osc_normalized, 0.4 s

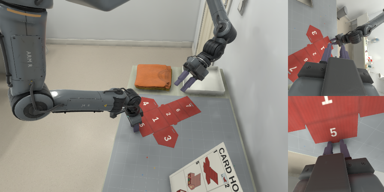R 97 -88 12, 0 0 -100, 86 -50 0, 27. L 239 80 233, -27 -81 -52, -72 -19 67, 30. Base. Camera 452 -460 781, -41 54 -73, 82 57 -4

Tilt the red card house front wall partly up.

[0.002, 0.004, 0.019, -0.075, 0.039, 0.001, 0.14, 0.000, 0.000, 0.000, 0.000, 0.000, 0.000, 0.36, 0.000, 0.000, 0.000]
